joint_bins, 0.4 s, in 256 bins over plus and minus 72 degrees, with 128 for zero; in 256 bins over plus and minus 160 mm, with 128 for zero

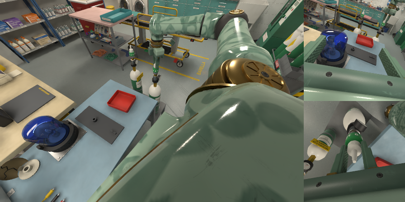R joints 104 79 -109 92 122 -97 -16, 418 -506 186, 0 0 -100, -85 52 0, 27. L joints -2 50 5 107 148 -67 123, 426 266 238, 41 -91 -7, -91 -42 4, 110. Torso joints 411. Base. Camera 89 -56 577, 36 -45 -82, -78 -63 0

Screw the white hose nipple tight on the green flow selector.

134 127 120 127 129 130 208 54 128 128 128 128 128 128 128 255 128 128 128 128
